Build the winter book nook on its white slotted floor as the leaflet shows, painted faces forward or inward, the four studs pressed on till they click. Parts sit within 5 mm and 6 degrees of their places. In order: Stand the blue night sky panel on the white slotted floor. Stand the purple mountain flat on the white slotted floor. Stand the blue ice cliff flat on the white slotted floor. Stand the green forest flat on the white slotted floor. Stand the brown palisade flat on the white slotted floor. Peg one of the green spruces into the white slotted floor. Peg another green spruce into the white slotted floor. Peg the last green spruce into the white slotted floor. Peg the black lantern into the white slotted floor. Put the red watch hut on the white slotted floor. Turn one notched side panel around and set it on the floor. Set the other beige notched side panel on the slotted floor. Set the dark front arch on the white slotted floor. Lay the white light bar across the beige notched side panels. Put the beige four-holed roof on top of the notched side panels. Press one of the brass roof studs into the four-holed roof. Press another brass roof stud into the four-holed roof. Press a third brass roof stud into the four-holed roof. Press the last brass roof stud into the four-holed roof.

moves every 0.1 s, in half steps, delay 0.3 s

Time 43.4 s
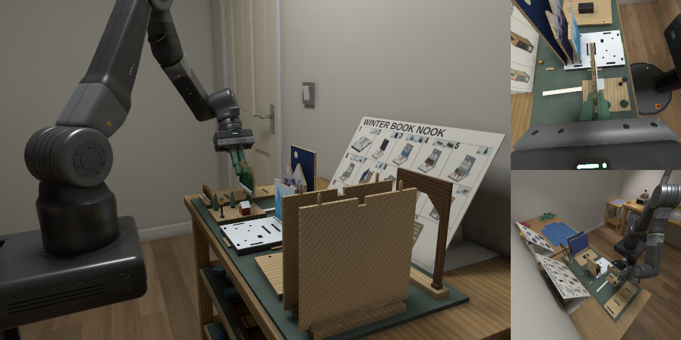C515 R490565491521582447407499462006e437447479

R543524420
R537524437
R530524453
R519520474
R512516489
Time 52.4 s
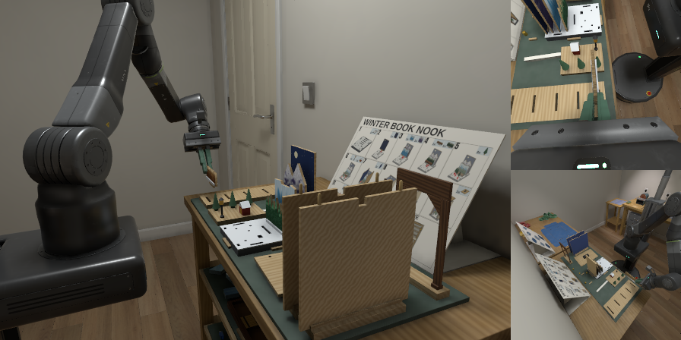C515 R463568514521582447407500463006e423451490

R556512405
R556516405
R556518408
R556520408
R556522414
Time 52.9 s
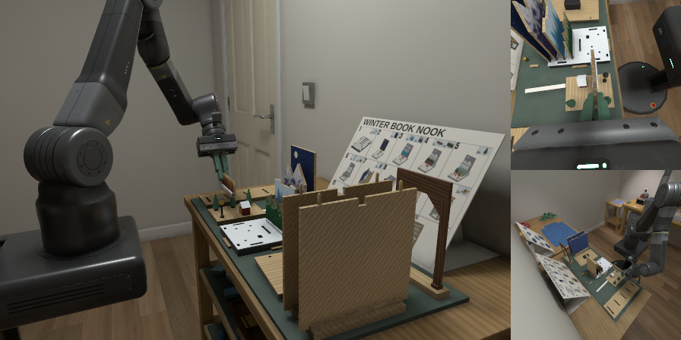C515 R478568489521582447407500463006e432446479

R554524424
R550524442
R541522459
R529518478
R519512491
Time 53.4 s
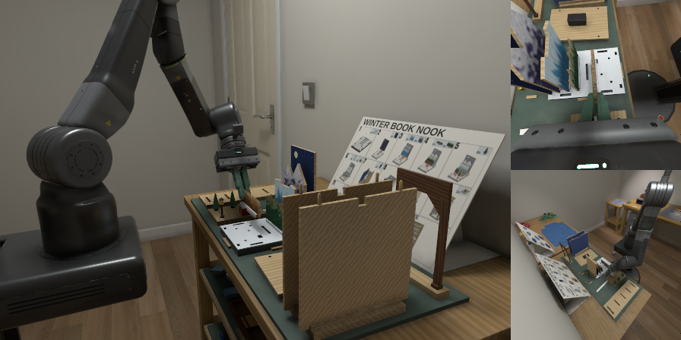C515 R493574466521582447407499463006e446446472

hold
R501500499
hold
R499500499
hold
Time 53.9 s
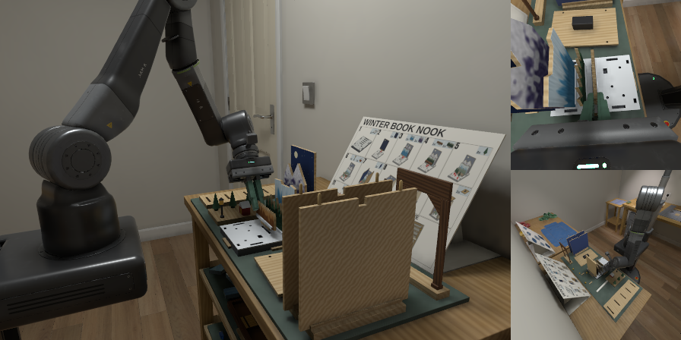C515 R500579460521582447407500463006e453449471

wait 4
R497498500
hold
hold
hold
R499502499
R500506500
R501510499
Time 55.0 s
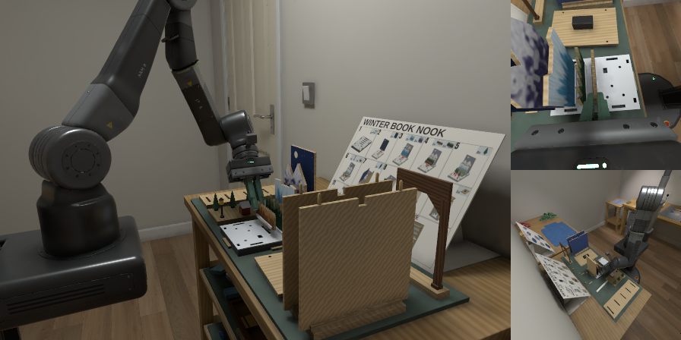C515 R500579461521582447407500463006e453449471

R500510497
R499510499
R499510499
R499510499
R499510499
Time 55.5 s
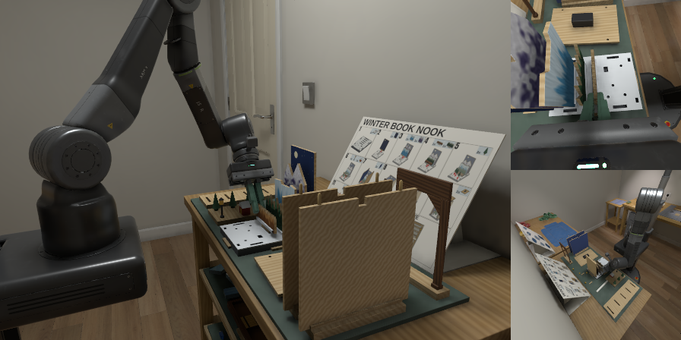C515 R501581461521582447407500463006e454450472

R499508499
hold
hold
R499500499500500500510
hold
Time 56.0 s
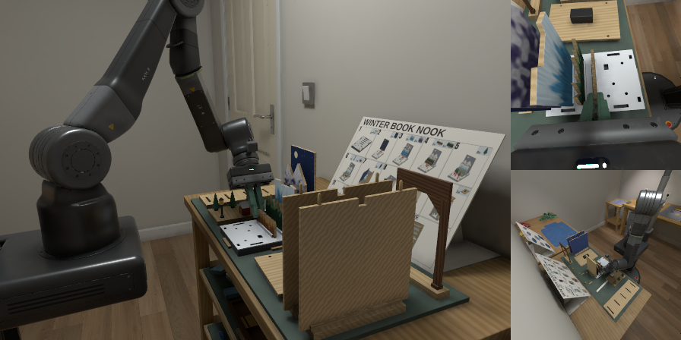C515 R500584461521582447407500463006e456452474

hold
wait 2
R499494501
R496486507
R491472517
R487458524503498500500
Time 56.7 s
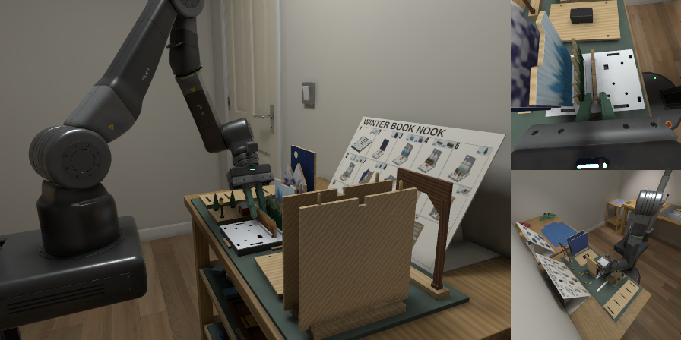C515 R500584461521582447407500463016e456452474

R484454532507482502500
R481456538513462507500
R476464539517448512500
R474476539519438515500
R468486539519434517500
